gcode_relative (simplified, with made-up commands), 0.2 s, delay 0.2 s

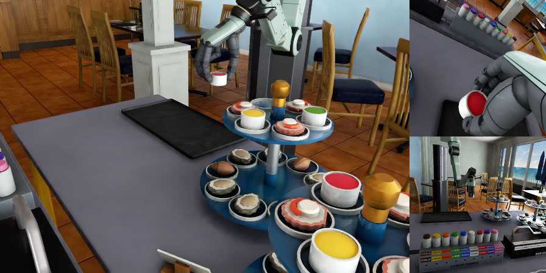R 463 -356 251, 0 -1 -100, 22 -98 1, 43, tips 20 23 149, 31 85 150, 9 86 150, -14 51 67. Base. Camera 1436 -491 517, -90 9 -43, 10 100 1

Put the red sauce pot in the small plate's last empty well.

G91 G1 X41.3 Y21.3 Z9.0 A-0.2 B0.1 C-3.8 S28.7
